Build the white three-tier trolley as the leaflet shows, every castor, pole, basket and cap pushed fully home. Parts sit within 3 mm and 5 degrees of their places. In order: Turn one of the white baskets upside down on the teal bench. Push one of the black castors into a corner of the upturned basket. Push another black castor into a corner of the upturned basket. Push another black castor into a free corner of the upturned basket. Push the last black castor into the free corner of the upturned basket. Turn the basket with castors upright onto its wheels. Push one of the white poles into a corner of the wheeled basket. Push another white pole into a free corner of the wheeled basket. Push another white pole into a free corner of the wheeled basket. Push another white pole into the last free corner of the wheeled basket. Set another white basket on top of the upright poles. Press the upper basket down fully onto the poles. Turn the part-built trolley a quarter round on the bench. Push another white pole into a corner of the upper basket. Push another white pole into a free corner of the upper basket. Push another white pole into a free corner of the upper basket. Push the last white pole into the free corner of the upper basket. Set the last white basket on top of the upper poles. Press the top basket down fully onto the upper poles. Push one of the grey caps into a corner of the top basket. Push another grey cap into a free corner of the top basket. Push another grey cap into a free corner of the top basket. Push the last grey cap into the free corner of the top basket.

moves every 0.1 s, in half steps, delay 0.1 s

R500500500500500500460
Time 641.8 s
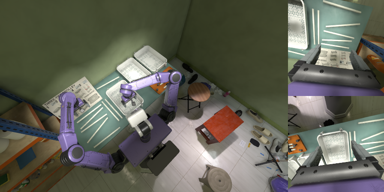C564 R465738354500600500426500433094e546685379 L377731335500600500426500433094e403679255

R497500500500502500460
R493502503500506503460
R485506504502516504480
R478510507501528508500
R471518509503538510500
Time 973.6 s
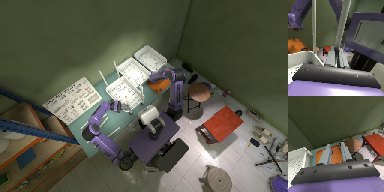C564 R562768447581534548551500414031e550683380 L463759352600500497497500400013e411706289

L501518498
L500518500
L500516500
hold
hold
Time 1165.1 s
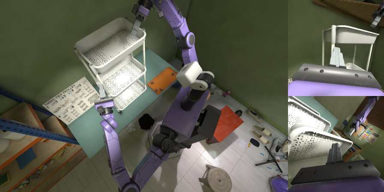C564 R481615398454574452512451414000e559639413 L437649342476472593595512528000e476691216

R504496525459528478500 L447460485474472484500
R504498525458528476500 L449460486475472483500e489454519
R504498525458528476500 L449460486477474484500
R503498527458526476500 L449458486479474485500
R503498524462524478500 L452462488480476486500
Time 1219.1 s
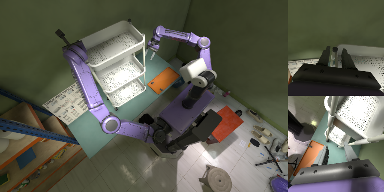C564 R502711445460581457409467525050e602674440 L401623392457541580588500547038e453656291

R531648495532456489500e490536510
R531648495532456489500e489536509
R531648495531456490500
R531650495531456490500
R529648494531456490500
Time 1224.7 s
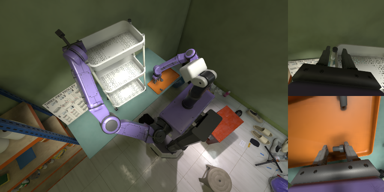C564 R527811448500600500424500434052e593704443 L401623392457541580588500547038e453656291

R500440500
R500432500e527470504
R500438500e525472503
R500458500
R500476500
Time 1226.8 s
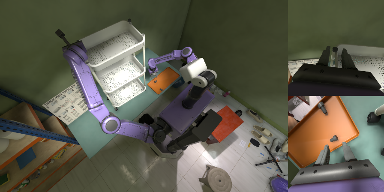C564 R520794450515598484405510470042e582698441 L401623392457541580588500547038e453656291

R470492508502550487500
R470492508505550489500
R469494505509550491500
R470494504513550492500
R474496502516548494500e481492492
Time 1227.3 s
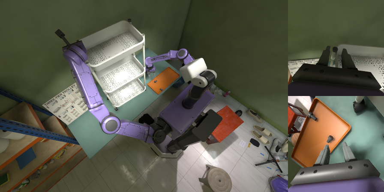C564 R514793452518596480402519502042e574699439 L401623392457541580588500547038e453656291

R480498498518548495500e491488496
R489500492518548498500
R499502487520548499500
R508504486523546502500
R513504485526546501500
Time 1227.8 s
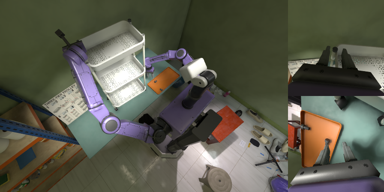C564 R510792451515598486408520534042e571696438 L401623392457541580588500547038e453656291

R515504486526544501500
R516504487527544504500e507462500
R521504488527542504500e507458497
R524506487527540504500e505462496
R533506481524534505500
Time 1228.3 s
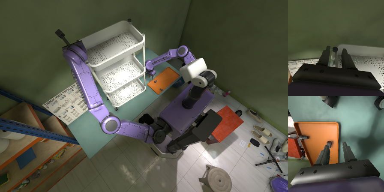C564 R513793449512599497421511560042e573688438 L401623392457541580588500547038e453656291

R540508474519528504500
R541508473513518502500
R536508477
R523506485
hold
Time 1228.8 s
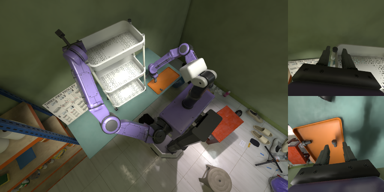C564 R519795445510599509434500575042e574681437 L401623392457541580588500547038e453656291

hold
hold
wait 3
R502506501500496500500
R502516501500492500500
R502534501500488500500e495526504
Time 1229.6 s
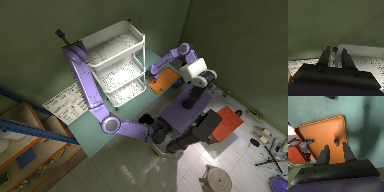C564 R521795444510599509434500575042e574681437 L401623392457541580588500547038e453656291

R502552501500488500500e492538504
R502562501
R500562503
R502556501
R500546500
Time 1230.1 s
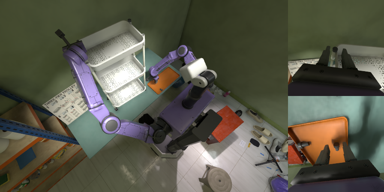C564 R521804444510599510430500571042e572687437 L401623392457541580588500547038e453656291

R501536498
R500526500
R500518500
hold
R500504500
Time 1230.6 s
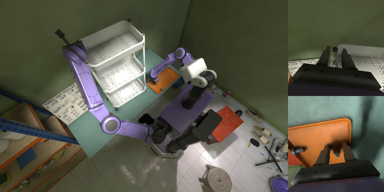C564 R522811444510599510430500571042e570692437 L401623392457541580588500547038e453656291

hold
hold
R500504500500500500460
R500504500500500500460
R500504500500500500475
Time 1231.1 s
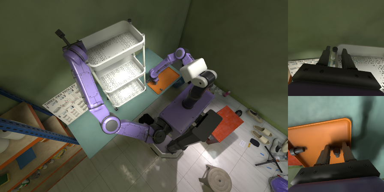C564 R521811444510599510430500571040e570692437 L401623392457541580588500547038e453656291

hold
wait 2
R500496500
R500488500
R500466500e514480505
R500440500e527460507
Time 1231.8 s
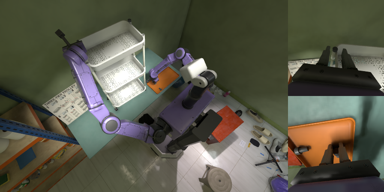C564 R521811444510599510430500571021e570692437 L401623392457541580588500547038e453656291

R500410497498500503500
R497388493495500507500
R494370491491500513500e569420507
R489360488490500517500e586422507
R487354484488500524500e595428504
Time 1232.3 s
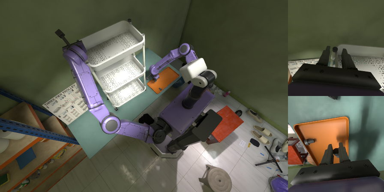C564 R521795444507599508430499571021e577681438 L401623392457541580588500547038e453656291

R485350480489500526500e600436500
R483348476488500528500e601444495
R482348473486502530500e599454492
R482348473485502528500e596464489
R482348473485502528500e591472486
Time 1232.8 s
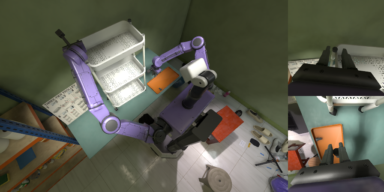C564 R518767440490599501431492572021e595669438 L401623392457541580588500547038e453656291

R482346473483502527500e584480486
R484346471482502526500e576484485
R485346470479502527500e569488485
R485346470477502525500e559492485
R485346470477502525500e552494485
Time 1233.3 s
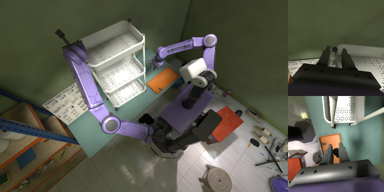C564 R515739435472596492434487574021e611664435 L401623392457541580588500547038e453656291

R485344470474500526500e544496487
R485344470474500526500e535496488
R487344469472498526500
R489344468470498525500
R490342469468496524500
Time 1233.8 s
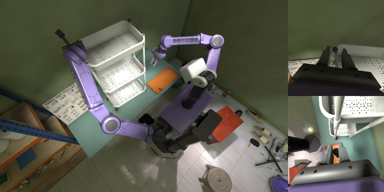C564 R512713430458588479436488576021e620663433 L401623392457541580588500547038e453656291

R489342468468496524500e506490492
R489342468467494526500e499490494
R491342467466492525500e495492497
R493342468464492526500e490488498
R493340468464492526500e485486497
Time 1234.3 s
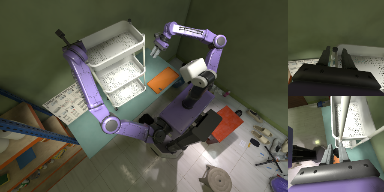C564 R510684424446575462436493577021e621661431 L401623392457541580588500547038e453656291

R493340468464492526500e481484496
R493340468467492526500e476482495
R495342469469492527500
R494342471472494526500
R494346474473496525500
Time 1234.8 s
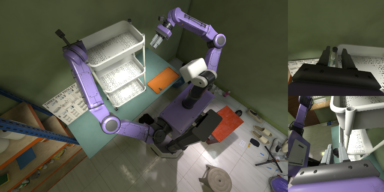C564 R509651417437553443433499574021e618658430 L401623392457541580588500547038e453656291

R494356474477498523500
R495372477481500521500
R494402481
R495432487491502509500
R496462492
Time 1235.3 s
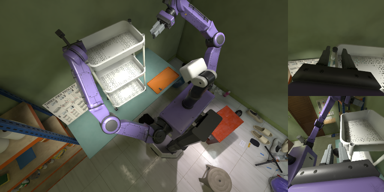C564 R508625413432535436431500573021e613652427 L401623392457541580588500547038e453656291

hold
R498492499499500502500
hold
hold
hold
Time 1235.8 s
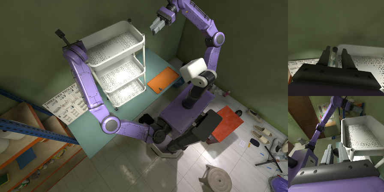C564 R508620412431532435432500573021e611651426 L401623392457541580588500547038e453656291

hold
R488502506
R475504512
R455506519
R438508525e439498503
R432510528
R433510526
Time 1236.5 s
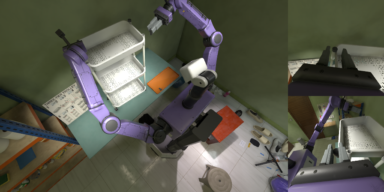C564 R504620413431532435431500573021e606650426 L401623392457541580588500547038e453656291

R446508521
R462508515
R480506508
R489508505
R496510502
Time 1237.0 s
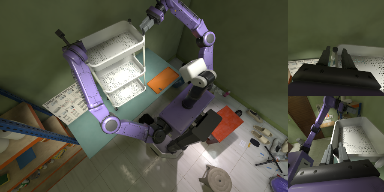C564 R493622418431532435431500573021e596650426 L401623392457541580588500547038e453656291

R497514500
R500514500
R500514500
hold
hold
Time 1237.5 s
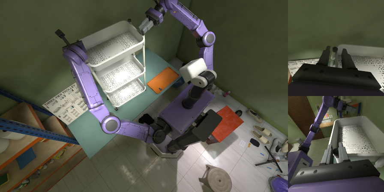C564 R492625418431532435432500573021e597651427 L401623392457541580588500547038e453656291

hold
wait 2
R500504500
R500508500
R500518500
R500524500
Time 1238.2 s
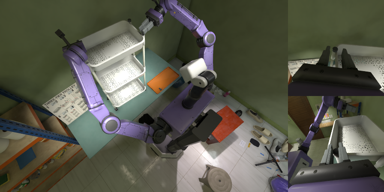C564 R492625418431532435432500573021e597651427 L401623392457541580588500547038e453656291

R500530500
R499534502
R498536503
R495534504
R494532505
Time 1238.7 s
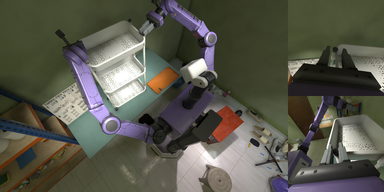C564 R493628417430530435432499573021e600652429 L401623391457541580588500547038e453656291

hold
hold
hold
hold
hold
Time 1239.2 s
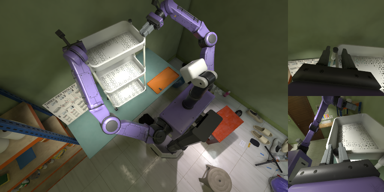C564 R493630417430530435432500573021e601653429 L401623391457541580588500547038e453656291

R498510503502500497517
R499504502
R500498500
hold
R501498498
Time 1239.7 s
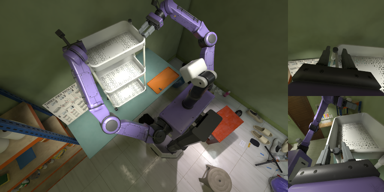C564 R493630418431531435432500573038e601653429 L401623392457541580588500547038e453656291

R506496502
R522484518
R537472534
R547464545
R549464545
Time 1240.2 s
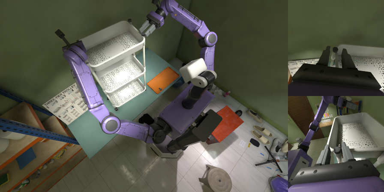C564 R495629419431532435432500573038e601652429 L401623392457541580588500547038e453656291

R536474533
hold
hold
hold
hold
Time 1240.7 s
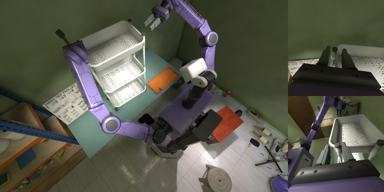C564 R501624425431532435432500573038e602652428 L401623392457541580588500547038e453656291

hold
R504502501500500500492
R507508500502498501500
R511520498504496501500
R514538498508492499500
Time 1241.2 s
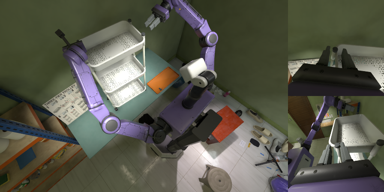C564 R502624425431532435431500573030e602652428 L401623392457541580588500547038e453656291

R518566498516484499500e516524519
R523596499521478498500e518532523
R527624497528470498500e522540525
R531646497534468497500e523542526
R532656496537464497500
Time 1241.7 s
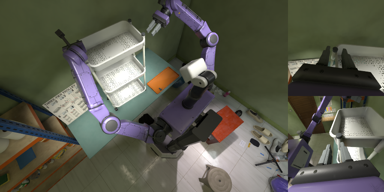C564 R505637425437539432425493566030e606657431 L401623392457541580588500547038e453656291

R535662495538464495500
R535662495538462495500
R537664497538462495500
R536664498540462496500e517538517
R536664498540462496500e516538516
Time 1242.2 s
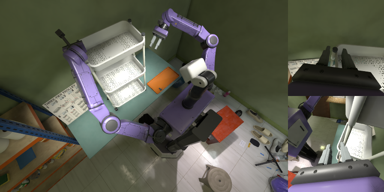C564 R511666424454556431412482544030e610664435 L401623392457541580588500547038e453656291

R534662500540462496500e514538515
R536662498538464495500e514534512
R534662500537464497500e514536512
R534662500537464497500e512536511
R536662501538464498500e512536511
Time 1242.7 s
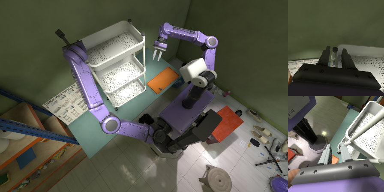C564 R517697424471574439404476516030e613671438 L401623392457541580588500547038e453656291

R536662501538464498500e508536510
R536660501538464498500e508536510
R534660500538464498500e503536510
R534658500538464498500e500538510
R533658501538464498500e499536509
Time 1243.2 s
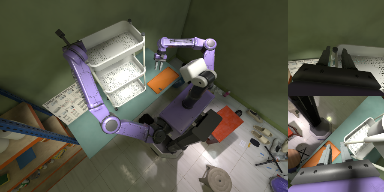C564 R524728424485587453403477488030e615678440 L401623392457541580588500547038e453656291

R533658501537464499500e496540509
R532658503537464499500e489538509
R530658502537464499500e486540510
R530656502537464499500e479542509
R530654502537464499500e479544509
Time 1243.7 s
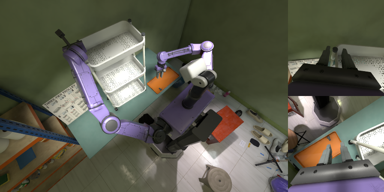C564 R530758425495596473409485461030e614685442 L401623392457541580588500547038e453656291

R528650502536466498500e469544510
R523640502532470500500e465544507 Le496504502
R519626501527474500500e464544506
R512598501519480501500
R506568502514488500500
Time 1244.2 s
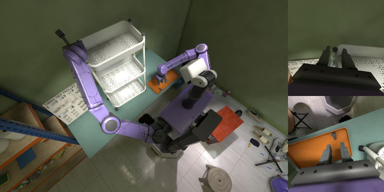C564 R535786425500600494420496440030e608693443 L401623392457541580588500547038e453656292

R503538502
hold
hold
hold
hold
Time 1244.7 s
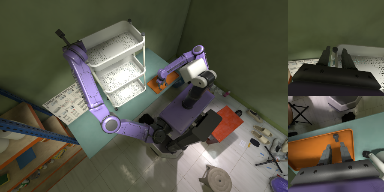C564 R536794425500600500423500436030e605697444 L401623392457541580588500547038e453657292

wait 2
R498512499500498500500
R496528499500496500500
R494552498
R493568500500496500500
R496570499
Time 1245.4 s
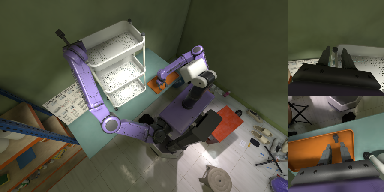C564 R535798425500600500424500435030e603698444 L401623392457541580588500547038e453657292

R497562500e480536498
R500548500e491526499
R500536500
R500524500
R500514500
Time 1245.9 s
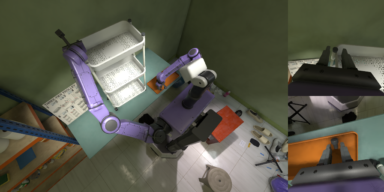C564 R534809425500600500425500434030e599703444 L401623392457541580588500547038e453656292

hold
hold
hold
R501500498499500502470
hold
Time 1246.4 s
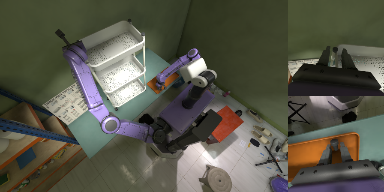C564 R534811425500600500425500434030e598704444 L401623392457541580588500547038e452656292

hold
hold
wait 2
R497498505
R490498510
R482498519
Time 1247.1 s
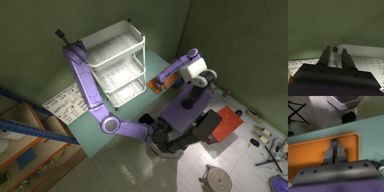C564 R534811425499600500425500434014e599704444 L401623392457541580588500547038e453656292

R478498524
R478500524
R485500518500500500518
R489502512
hold
